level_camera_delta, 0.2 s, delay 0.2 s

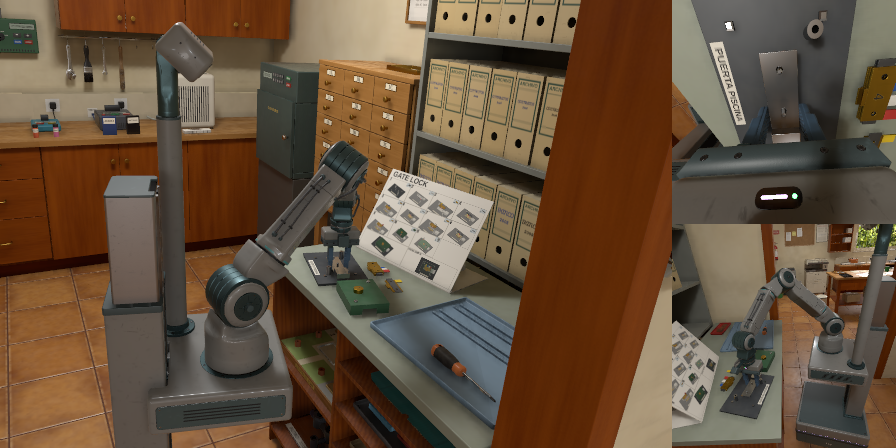R 54 720 1590, 0 100 0, 97 0 25, 40. Base. Camera 750, 2 35 94, 100 -7 0

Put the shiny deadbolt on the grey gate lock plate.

R500508500500500500492 B500500500
